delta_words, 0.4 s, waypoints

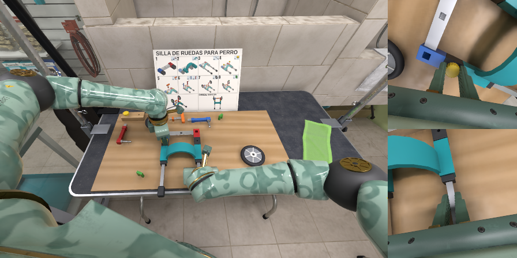R 20 570 268, -2 82 57, 100 0 4, 11. L -124 546 397, 1 100 0, 28 0 -96, 24. Base. Head 22 50. Camera 599, 0 77 64, 100 0 0

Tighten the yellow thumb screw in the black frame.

R right 0 tipaway 0 close 11 L right 0 ccw 4 open 15 B500500500 E499500
